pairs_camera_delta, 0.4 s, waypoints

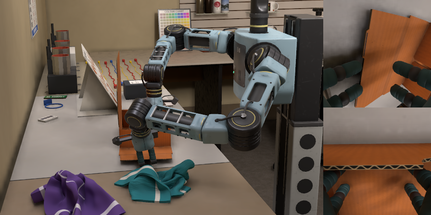R -26 85 1834, 2 97 26, 5 26 -96, 87, tips 19 -52 131, 19 51 131, -19 51 131, -19 -52 131. L -55 156 1553, 4 63 77, -25 -74 62, 37, tips 19 26 111, 19 -26 111, -19 -27 112, -19 26 111. Base. Camera 575, -2 -97 -26

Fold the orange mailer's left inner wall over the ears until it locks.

R: position x=+1 y=+10 z=+3 rotation rx=+0.1 ry=+0.1 rz=-0.1 thumb thumb_x=+0 thumb_y=+2 thumb_z=+0 index index_x=+0 index_y=+2 index_z=+0 middle middle_x=+0 middle_y=+0 middle_z=+0 ring ring_x=+0 ring_y=+3 ring_z=+1 | L: position x=+2 y=+1 z=+7 rotation rx=+1.8 ry=+9.8 rz=-8.2 grip=-1 thumb thumb_x=+0 thumb_y=+0 thumb_z=+0 index index_x=+0 index_y=+0 index_z=+0 middle middle_x=+0 middle_y=+2 middle_z=-2 ring ring_x=+0 ring_y=+0 ring_z=+0 | base forward=+0 left=+0 turn_left=+0.0
